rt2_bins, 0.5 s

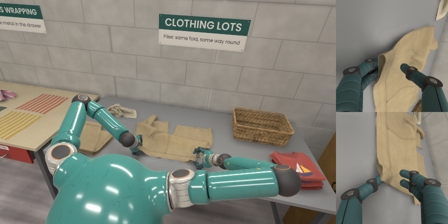R 475 -268 39, 58 56 -58, 71 0 70, 33, tips 0 -26 145, 12 24 146, -12 24 146. L 480 67 40, 67 0 -74, 74 0 67, 33, tips 0 26 145, 12 -24 147, -12 -25 146. Base. Camera -359 -259 828, 84 17 -52, 22 -97 4

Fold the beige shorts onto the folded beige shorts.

0 126 124 129 126 131 126 147 128 119 128 128 137 128 128 137 128 124 129 129 128 130 128 155 128 135 128 128 121 128 128 121 128 128 128 128
